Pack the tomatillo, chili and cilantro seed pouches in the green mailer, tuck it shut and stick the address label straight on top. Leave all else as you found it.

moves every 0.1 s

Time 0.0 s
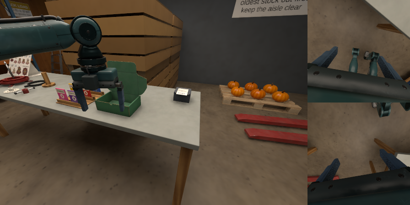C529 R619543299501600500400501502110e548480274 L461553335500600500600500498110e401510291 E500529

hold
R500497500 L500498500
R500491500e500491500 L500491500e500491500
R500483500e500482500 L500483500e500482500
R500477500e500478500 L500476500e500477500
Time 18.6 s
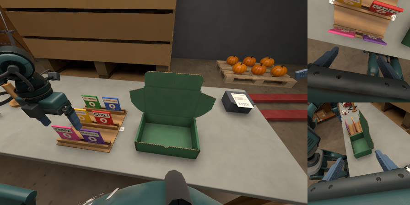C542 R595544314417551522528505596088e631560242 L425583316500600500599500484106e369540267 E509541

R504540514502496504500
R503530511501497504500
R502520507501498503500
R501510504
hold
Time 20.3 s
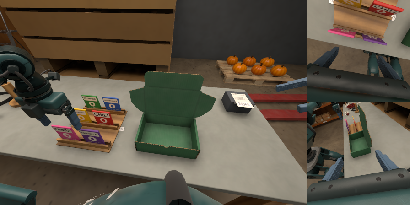C542 R596555318413546519524504597088e634550235 L425583316500600500599500484106e369540267 E509541

Re502488497
hold
Re502489497
hold
Re501490497
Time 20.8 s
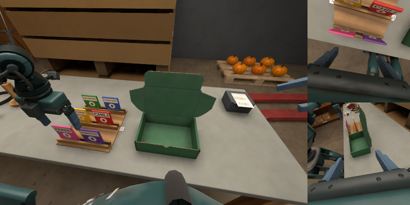C542 R596555318413546519524504597088e634545234 L425582316500600500599500484106e369540267 E509541

Re500490497 Le500497499
R500500500500500501500
hold
hold
hold
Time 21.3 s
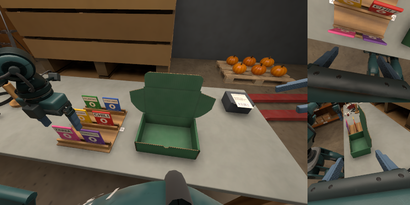C542 R596556318413546519524505597088e634543233 L425583316500600500599500484106e369540267 E509541

L513509506
L526519511500501500500
L530522513
L525518510
L514510505
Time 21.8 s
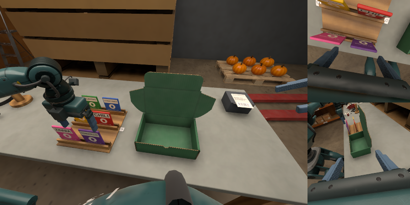C542 R596556318413546519524505597088e634543233 L435590320500600499599500483106e374541279 E509541

hold
hold
hold
L503510502501500500497
L506520503501500500496
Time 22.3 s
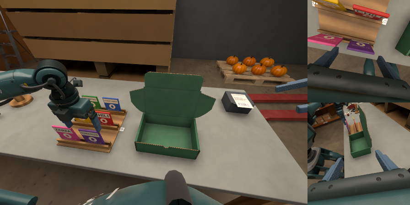C542 R596556318413546519524505597088e634543233 L438594321500600500599500483103e374541280 E509541

L505524502500500500497
Re501500500 L501522501e501501502
L500513500501500500497
L500504501501500500500
L500500500
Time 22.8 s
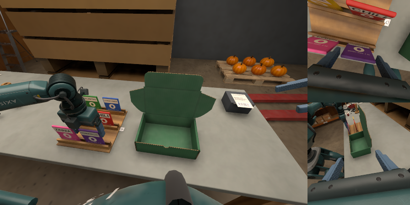C542 R596556318413546519524505597088e634543233 L439602322500600501599500483097e375542282 E509541

L500500500500500500497
hold
L500500500500500500497
hold
L500500500500500500497
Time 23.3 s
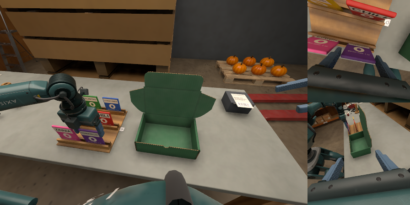C542 R596556318413546519524505597088e634543233 L439602322500600501599500483091e375542282 E509541

hold
L500500499500500500497
hold
L500500500500500500497
hold
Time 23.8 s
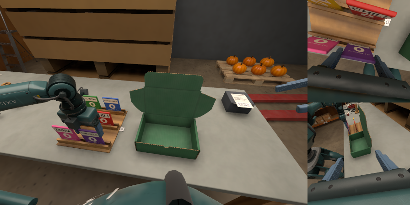C542 R596556318413546519524505597088e634543233 L439602322500600501599500483084e375542282 E509541

hold
hold
L500486500
L500471500
L502461501
L505459501
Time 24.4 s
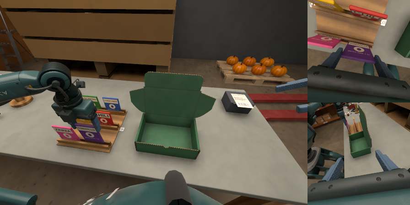C542 R596556318413546519524505597088e634543233 L439592322500600501599500483084e375540282 E509541

L512464502501500499500
L520471503503500499500
L531480505504500500500e516487525
Re501498500 L541488507506500500500
L548495508507500499500
